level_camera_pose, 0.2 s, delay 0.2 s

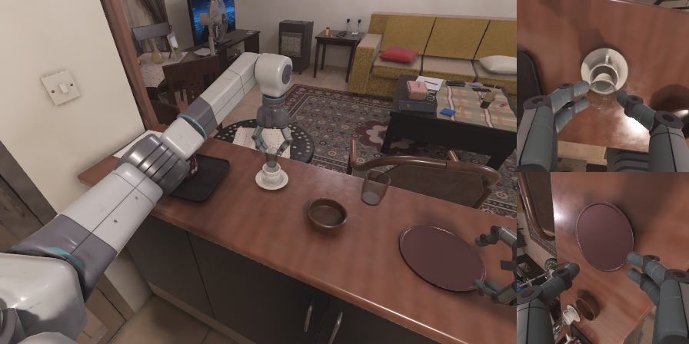R 416 458 268, 9 81 58, -13 58 -80, 61, tips 0 -39 146, 12 39 147, -12 39 147. L 29 454 656, -2 100 2, 93 3 -36, 33, tips 0 25 145, 12 -25 146, -12 -25 147. Camera 1514, -2 64 77, 100 3 0
R604614317509581558487558420061t500500500i500500500m500500500 L507614414498600502593503464033t500500500i500500500m500500500

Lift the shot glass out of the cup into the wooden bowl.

Rt500499500 L511610409498600502593503463018t500491497i500507498m500507498
